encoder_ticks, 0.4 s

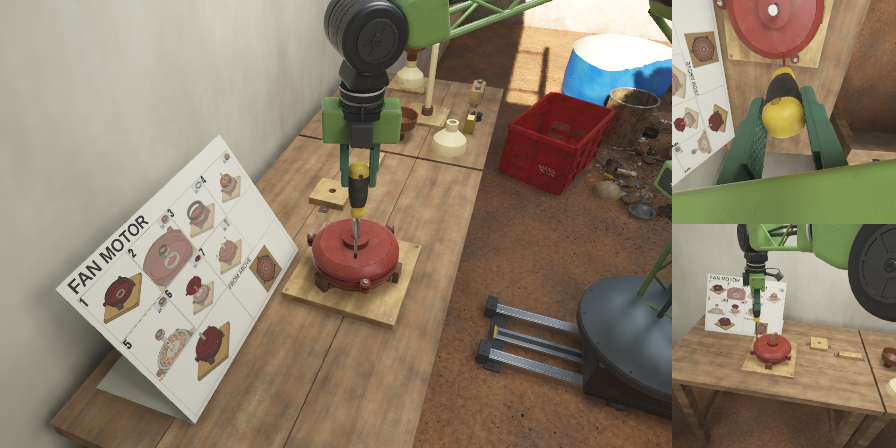R joints -6 49 55 0 76 108, 1063 105 281, 1 0 -100, -98 22 0, 32. Torso joints 580. Base. Camera 1228 705 728, -16 -74 -65, -98 21 0
1981,2601,2669,2051,2917,3282,32,580,0,0,2048

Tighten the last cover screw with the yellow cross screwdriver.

1993,2612,2641,2050,2935,2880,0,580,0,0,2048
